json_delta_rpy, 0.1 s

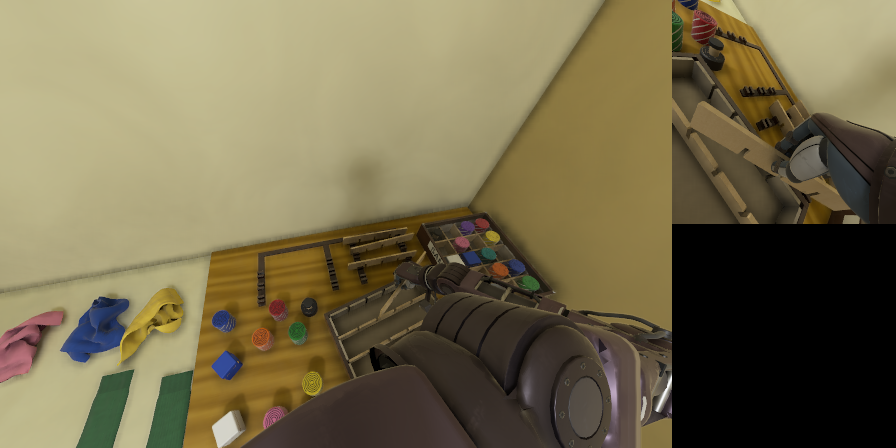R 254 -360 933, 0 -1 -100, 99 16 0, 1, tips 12 32 104, 21 44 106, 5 46 105, -8 34 48, -18 34 44. Base. Camera 113 -43 1587, 54 -32 -78, -52 -85 0

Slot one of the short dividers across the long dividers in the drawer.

{"arm": {"position": {"x": -13.0, "y": 10.0, "z": -0.5}, "rotation": {"roll": -0.2, "pitch": -0.3, "yaw": 5.8}, "grip": 0.00}}
